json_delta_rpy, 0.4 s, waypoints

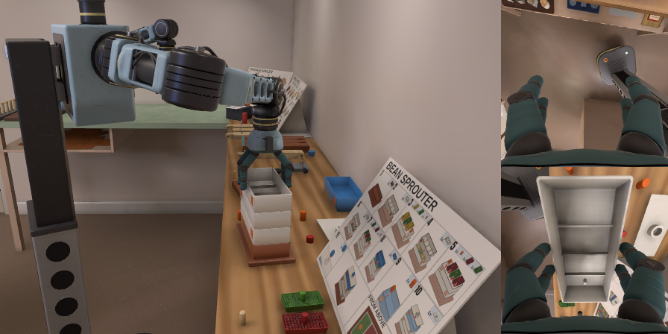R 359 -336 176, 0 -1 -100, 95 -32 0, 96, tips 19 -55 131, 19 57 132, -19 56 131, -19 -55 131. L 342 309 302, 0 0 -100, -34 -94 0, 112, tips 19 66 131, 19 -66 131, -19 -66 131, -19 66 131. Base. Camera -144 -1157 543, 46 82 -32, 87 -49 1

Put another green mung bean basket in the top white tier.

{"right": {"position": {"x": -13.1, "y": -20.8, "z": 57.6}, "rotation": {"roll": 0.1, "pitch": 0.0, "yaw": 0.7}, "grip": 0.87, "thumb": {"thumb_x": 0.0, "thumb_y": 1.6, "thumb_z": -0.1}, "index": {"index_x": 0.0, "index_y": -1.6, "index_z": -0.1}, "middle": {"middle_x": 0.0, "middle_y": -1.6, "middle_z": -0.1}, "ring": {"ring_x": 0.0, "ring_y": 1.7, "ring_z": -0.1}}, "left": {"position": {"x": 0.2, "y": 0.1, "z": -0.1}, "rotation": {"roll": 0.0, "pitch": 0.1, "yaw": 0.0}, "index": {"index_x": 0.0, "index_y": -0.1, "index_z": 0.0}, "middle": {"middle_x": 0.0, "middle_y": -0.1, "middle_z": 0.0}}, "base": {"forward": 0.1, "left": 0.2, "turn_left": 0.0}}
